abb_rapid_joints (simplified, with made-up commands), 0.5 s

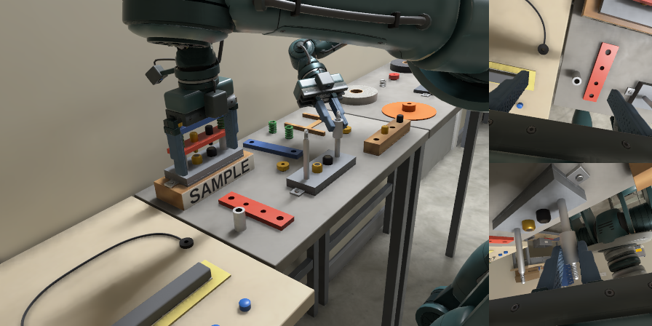R joints 83 25 -108 74 -37 85 67, 383 -56 98, -71 41 -58, -50 -87 0, 21. L joints 115 58 -123 109 -81 75 -134, 431 289 153, 0 0 -100, 0 -100 0, 110. Torso joints 445. Base. Camera -59 717 456, 61 -65 -45, -75 -66 -7
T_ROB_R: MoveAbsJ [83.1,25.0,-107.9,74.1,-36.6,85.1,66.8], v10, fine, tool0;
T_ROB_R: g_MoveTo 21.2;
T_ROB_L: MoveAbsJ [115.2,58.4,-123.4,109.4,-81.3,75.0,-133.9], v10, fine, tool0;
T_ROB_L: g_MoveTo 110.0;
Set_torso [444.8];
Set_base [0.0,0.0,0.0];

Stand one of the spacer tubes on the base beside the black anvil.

T_ROB_R: MoveAbsJ [77.7,22.1,-109.0,68.0,-38.7,84.2,62.2], v100, fine, tool0;
T_ROB_R: g_MoveTo 0.0;
